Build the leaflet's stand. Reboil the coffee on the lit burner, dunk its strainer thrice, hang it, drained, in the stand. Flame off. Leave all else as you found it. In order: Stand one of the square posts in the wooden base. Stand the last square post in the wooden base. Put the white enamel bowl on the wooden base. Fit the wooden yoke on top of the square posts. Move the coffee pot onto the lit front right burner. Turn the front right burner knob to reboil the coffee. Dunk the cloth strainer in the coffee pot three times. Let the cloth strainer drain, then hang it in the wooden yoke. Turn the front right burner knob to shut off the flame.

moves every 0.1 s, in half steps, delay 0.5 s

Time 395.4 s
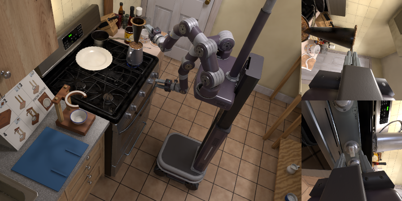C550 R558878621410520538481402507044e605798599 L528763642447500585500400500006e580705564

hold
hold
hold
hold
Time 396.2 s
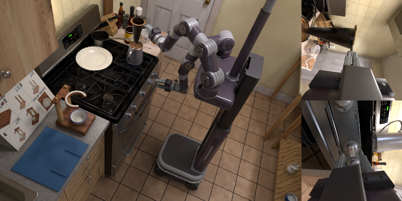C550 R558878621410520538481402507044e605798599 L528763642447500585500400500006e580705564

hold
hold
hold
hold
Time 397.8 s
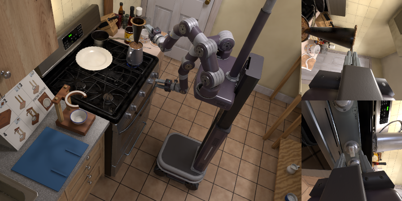C550 R558878621410520538481402507044e605798599 L528763642447500585500400500006e580705564

hold
hold
hold
hold
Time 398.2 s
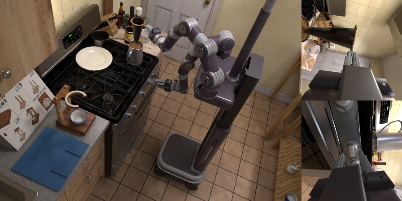C550 R558878621410520538481402507044e605798599 L528763642447500585500400500006e580705564

hold
hold
hold
hold
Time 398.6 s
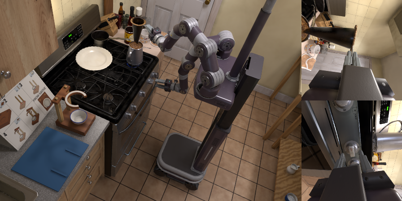C550 R558878621410520538481402507044e605798599 L528763642447500585500400500006e580705564

hold
hold
hold
hold
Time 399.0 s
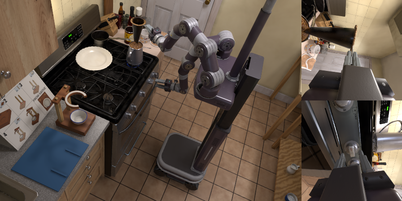C550 R558878621410520538481402507044e605798599 L528763642447500585500400500006e580705564

hold
hold
hold
hold
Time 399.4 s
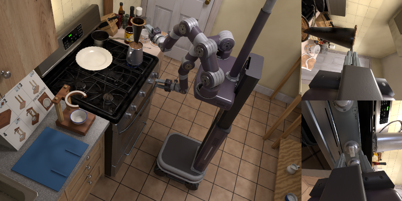C550 R558878621410520538481402507044e605798599 L528763642447500585500400500006e580705564

hold
hold
hold
hold
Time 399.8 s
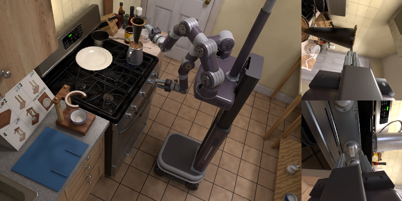C550 R558878621410520538481402507044e605798599 L528763642447500585500400500006e580705564

hold
hold
hold
hold
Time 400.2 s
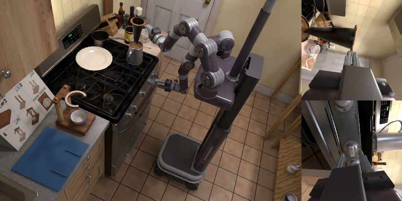C550 R558878621410520538481402507044e605798599 L528763642447500585500400500006e580705564

hold
hold
hold
hold
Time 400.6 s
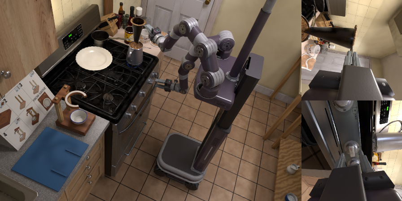C550 R558878621410520538481402507044e605798599 L528763642447500585500400500006e580705564

hold
hold
hold
hold
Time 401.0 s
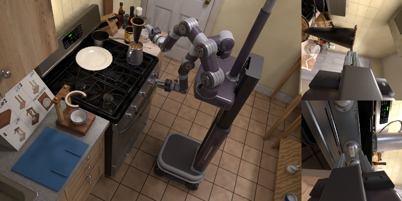C550 R558878621410520538481402507044e605798599 L528763642447500585500400500006e580705564

hold
hold
hold
hold
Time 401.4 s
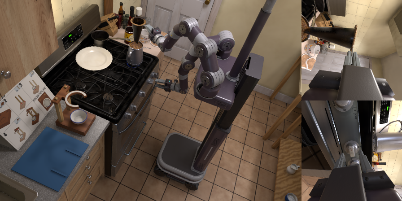C550 R558878621410520538481402507044e605798599 L528763642447500585500400500006e580705564

hold
hold
hold
hold
